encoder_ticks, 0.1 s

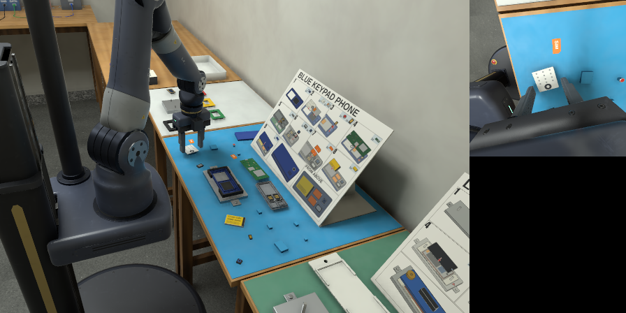R joints -38 22 118 0 40 -64, 299 185 828, 0 0 -100, 98 21 0, 54. Torso joints 426. Base. Camera -4 -788 1460, 36 76 -55, 92 -39 7
1620,2302,3389,2048,2504,1315,54,426,0,0,2048

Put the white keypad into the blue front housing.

1619,2315,3394,2048,2486,1316,54,426,0,0,2048
